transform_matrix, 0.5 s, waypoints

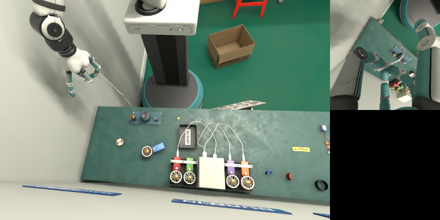R 442 -197 1101, 8 -1 -100, 15 99 0, 8, tips 0 -13 132, 90 -29 145, 7 10 132, -6 8 133, -90 -29 145. Base. Camera 775 255 1681, -36 -18 -92, -16 98 -13
matrix: -0.985 0.150 0.082 0.442 0.150 0.989 -0.009 -0.197 -0.083 0.004 -0.997 1.101; gripper: 0.008; thumb: 0.000 -0.013 0.132; index: 0.090 -0.029 0.145; middle: 0.007 0.010 0.132; ring: -0.006 0.008 0.133; little: -0.090 -0.029 0.145
base: 0.000 0.000 0.000

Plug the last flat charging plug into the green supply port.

matrix: -0.980 0.171 0.100 0.532 0.169 0.985 -0.025 -0.192 -0.103 -0.008 -0.995 1.031; gripper: 0.000; thumb: 0.000 -0.010 0.129; index: 0.089 -0.029 0.145; middle: 0.005 0.007 0.129; ring: -0.004 0.004 0.131; little: -0.090 -0.029 0.146
base: 0.000 0.000 -0.001
